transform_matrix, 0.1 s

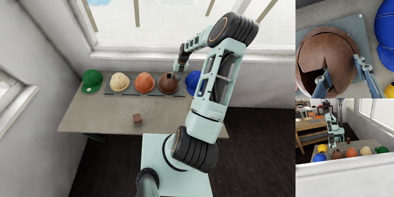R 594 -83 88, -1 1 -100, 0 -100 -1, 50. Base. Camera -11 138 730, 53 2 -85, 4 -100 0
matrix: 1.000 0.000 -0.010 0.594 0.000 -1.000 0.010 -0.083 -0.010 -0.010 -1.000 0.088; gripper: 0.050
base: 0.000 0.000 0.000

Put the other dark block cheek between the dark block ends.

matrix: 1.000 -0.001 -0.009 0.594 -0.001 -1.000 0.009 -0.084 -0.009 -0.009 -1.000 0.085; gripper: 0.036
